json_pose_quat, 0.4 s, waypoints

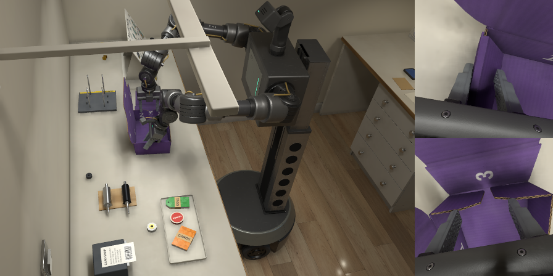R 589 -102 85, 1 -1 -100, -100 -4 -1, 67. L 611 110 56, 48 -1 -88, 1 -100 1, 31. Base. Camera 612 1417 1341, -15 -71 -69, -99 14 7
{"right": {"position": [0.589, -0.102, 0.085], "rotation": [0.001, -0.721, 0.693, -0.008], "gripper": 0.067}, "left": {"position": [0.611, 0.110, 0.056], "rotation": [0.004, 0.969, 0.004, 0.246], "gripper": 0.031}, "base": [0.000, 0.000, 0.000]}

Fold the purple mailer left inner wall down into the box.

{"right": {"position": [0.589, -0.102, 0.067], "rotation": [-0.001, -0.721, 0.693, 0.000], "gripper": 0.070}, "left": {"position": [0.613, 0.110, 0.031], "rotation": [-0.001, 0.970, 0.004, 0.244], "gripper": 0.017}}
